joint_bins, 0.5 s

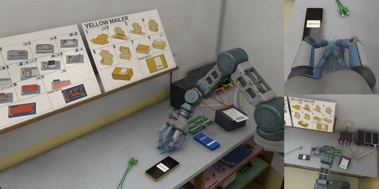R joints 53 43 49 105 -48 24 58, 356 -496 23, 68 3 -73, -48 -73 -48, 25, tips 0 -28 157, 28 0 157, 0 16 156, -16 0 156. Torso joints 579. Base. Camera 1111 220 854, -57 -67 -47, -76 65 -1

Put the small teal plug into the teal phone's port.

128 128 128 129 128 128 127 9 128 128 128 128 128 128 128 115 124 141 128 124 128 128 128 128
